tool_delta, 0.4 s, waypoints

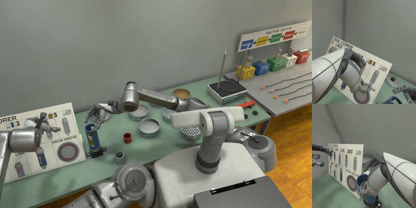R -302 751 761, -57 67 -47, -63 0 78, 36, tips 13 14 134, 16 86 136, 6 47 78, -11 43 70. L -440 679 681, 32 67 67, 91 0 -42, 62, tips 12 -12 134, 25 -90 136, 7 -90 135, -11 -43 71. Base. Camera 1711, 1 63 77, 100 -1 0

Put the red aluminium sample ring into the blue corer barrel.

R501500488500500500509t499493500i500508500m500500502r500500501 L500500500500500500501t500500500i500500500m500500500r500499500 B500500500
